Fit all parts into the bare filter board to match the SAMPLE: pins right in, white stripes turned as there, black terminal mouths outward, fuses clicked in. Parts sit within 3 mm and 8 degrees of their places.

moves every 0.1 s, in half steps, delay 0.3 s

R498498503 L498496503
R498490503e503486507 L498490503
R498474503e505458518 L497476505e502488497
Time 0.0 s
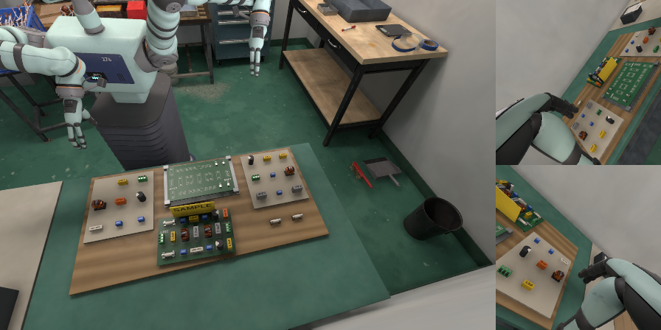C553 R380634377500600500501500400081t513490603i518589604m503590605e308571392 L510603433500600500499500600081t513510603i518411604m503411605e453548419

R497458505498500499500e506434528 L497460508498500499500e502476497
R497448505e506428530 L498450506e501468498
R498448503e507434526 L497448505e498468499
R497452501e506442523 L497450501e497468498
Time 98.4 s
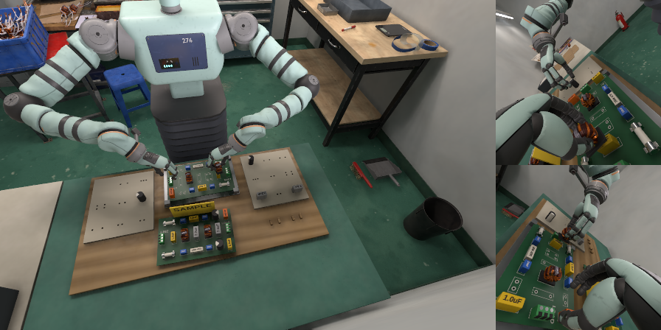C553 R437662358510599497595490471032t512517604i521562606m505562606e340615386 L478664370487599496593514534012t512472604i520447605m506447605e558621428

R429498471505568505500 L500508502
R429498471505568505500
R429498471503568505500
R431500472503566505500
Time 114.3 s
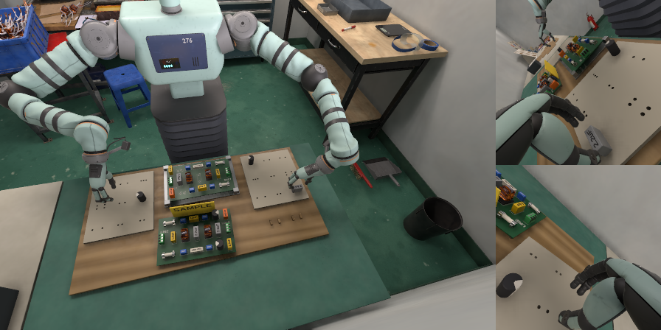C553 R397664341500600500497500400032t512517604i521562606m505562606e329613396 L554670357500600500597500523044t512489604i520432605m506432605e563609429

L500518502t501497500i500503500m500503500
L500512502t501495500i500505500m500505500
L500506502i500505500m500505500
Lt500495500i500505500m500505500
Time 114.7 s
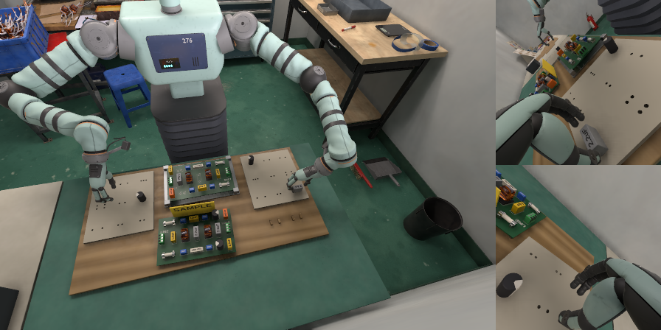C553 R397664341500600500497500400032t512517604i521562606m505562606e329613396 L554674357499600500597501523044t512489604i520432605m506432605e562611428

Lt500496500i500505500m500505500
L499498504t500501500i500502500m500505500
Lt500497500m500501500
Lt501492499i499502500m500502499
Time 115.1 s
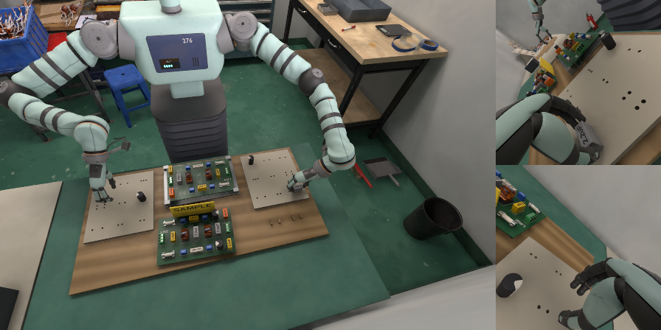C553 R397664341500600500497500400032t512517604i521562606m505562606e329613396 L554676357499600500597500523035t513484604i520437605m506437605e561612428

L500496502t501487498i499504499m500503498
L500490502
L498480501t500488498i500506499m500506499
L498470501
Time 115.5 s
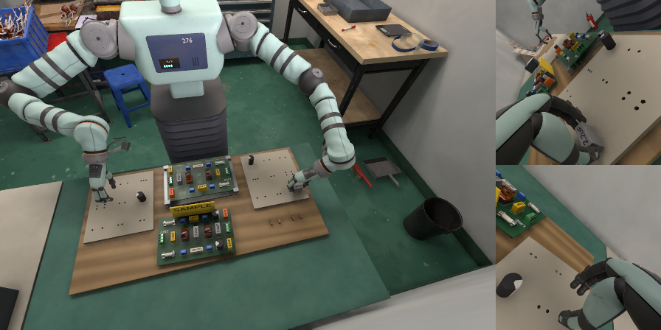C553 R397664341500600500497500400032t512517604i521562606m505562606e329613396 L554676358500600500597500523033t513484605i520439606m506439605e561612428

L500464502m499507499
L500474502t501489498
hold
hold
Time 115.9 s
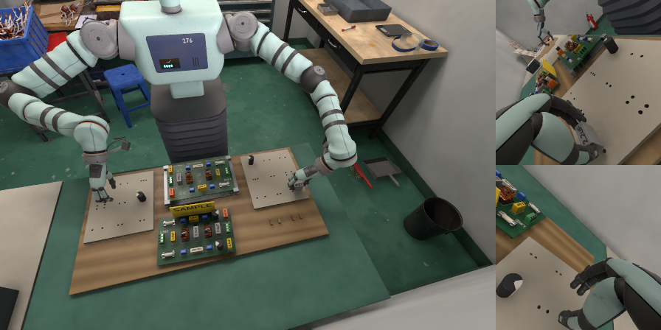C553 R397664341500600500497500400032t512517604i521562606m505562606e329613396 L554672357500600500597500523032t513483605i520439605m506439606e562610428

hold
R505498503 L491482504500496500500
R517500506 L478464505500488498500
R536504512 L453452508500476498500
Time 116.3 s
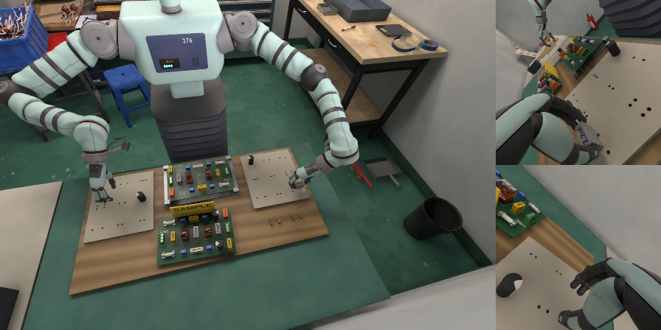C553 R397664341500600500497500400032t512517604i521562606m505562606e329613396 L554670357500600500597500523032t513483605i520439605m505439606e563609429

R556510517 L424446511500462500500
R566512517 L401456512500450502500
R564512517 L384472514500442502500e517458524
R544508512500502498500 L376486514500440502500e506458501
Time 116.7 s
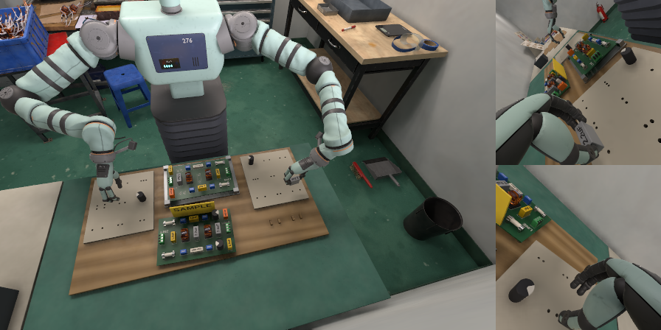C553 R403665343500600500497500400032t512517604i521562606m505562606e332616394 L546662358501600501593499537031t513483605i520439605m505439606e567605434

R521506507 L373492516500440502500e494472480
R507502504500500500500 L371494517500442502500e484498463
L371496517498442501500
L374496514498438501500
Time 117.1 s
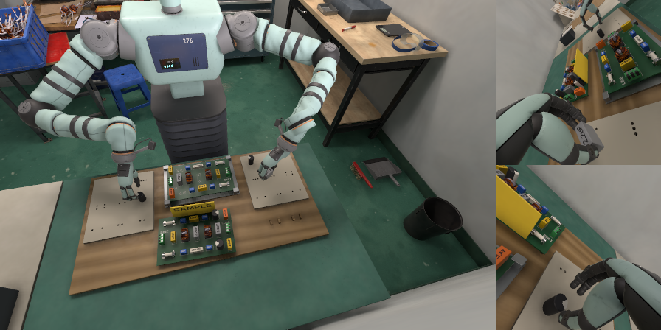C553 R415668346500600500496500400032t512517604i521562606m505562606e342624389 L521658361501600501568498573031t513483605i520439605m505439606e571596439

L376494510498438501500
L376496510498438500500
L380500513498440500500
L392508514498446500500
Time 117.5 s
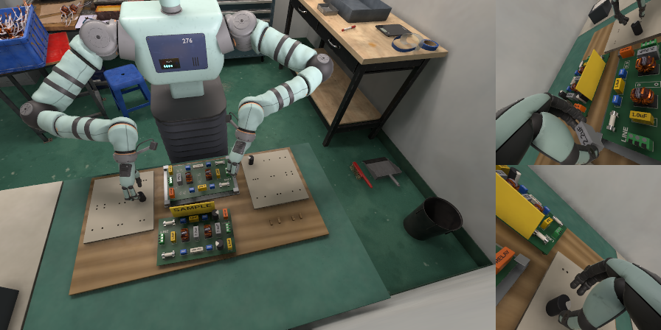C553 R415668346500600500497500400032t512517604i521562606m505562606e343625388 L493657364500600501529499596031t513483605i520439605m505439606e564600428

L411520512500456498500
L442530509500472498500
R501496502 L472536506500486500500
L493532504500494502500
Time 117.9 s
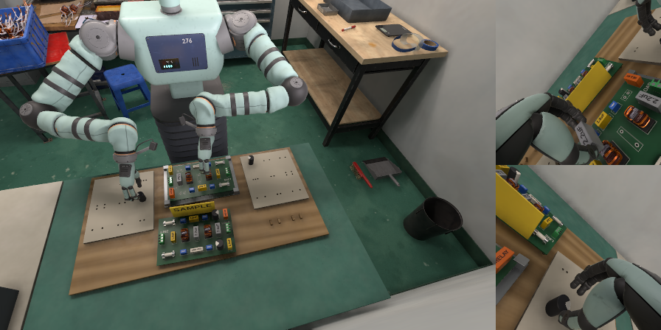C553 R415668346500600500497500400032t512517604i521562606m505562606e343625388 L468659366500600500487500599031t513483605i520439605m505439606e542608407

L501524504
L501514502
L501506502
L501504502
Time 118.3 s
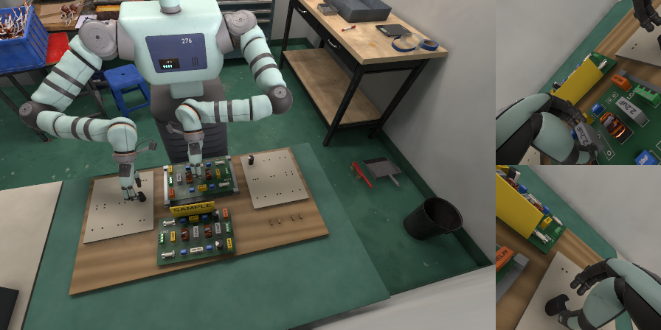C553 R415668346500600500497500400032t512517604i521562606m505562606e343625388 L462667367500600500477500597031t513483605i520439605m505439606e530614402

L501502502
hold
hold
hold
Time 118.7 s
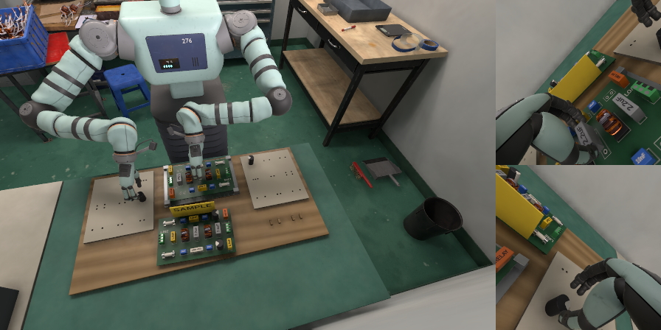C553 R415668346500600500497500400032t512517604i521562606m505562606e343625388 L462669367500600500477500597031t513483605i520439605m505439606e530615403

hold
hold
L503496503
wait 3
R501506502 L500502502499500498500
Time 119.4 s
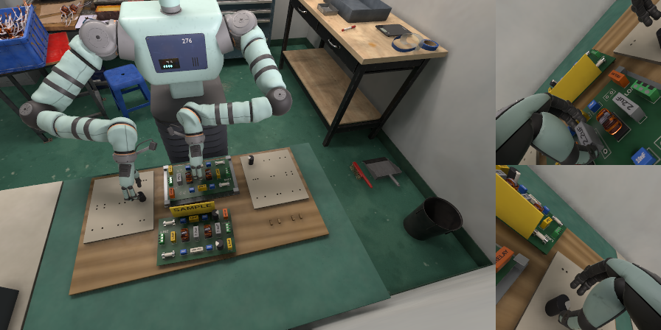C553 R415668346500600500497500400032t512517604i521562606m505562606e343625388 L463669367500600500477500597031t513483605i520439605m505439606e531616403

R501518502 L500504502499500496500
R501522502 L500504502
R501520502t500504500i499496500m500496500 L500506502
R501514502t500506500i499494500m500494500 L501506502
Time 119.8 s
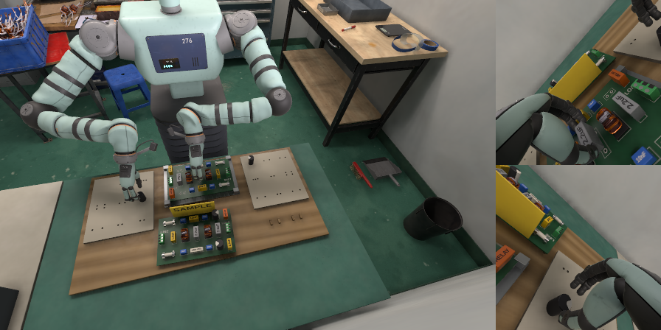C553 R415670346500600500497500400032t512517604i521562606m505562606e343625389 L463670367501600500477500597031t513483605i520439605m505439606e530616403

R503508503i500494500 L501504502
Rt500505500i500494500m500494500 L501502502
Rt500504500i500494500m500494500 L501502504
Rt500499500i500493500m500494500
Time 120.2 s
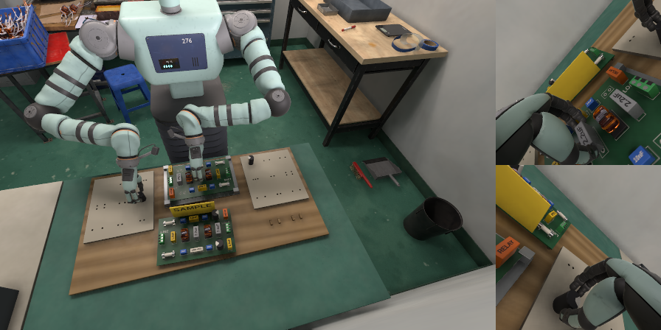C553 R415674346500600500497500400025t512521604i520558606m505558606e344628390 L463671367502600500477500597031t513483605i520439605m505439606e530617403

Rt501503499i500498499m500498499 L500500502
Rt501508498i499497498m500498498
R500498502t501514497i499497498m500497498
Rt501513497 L501496502
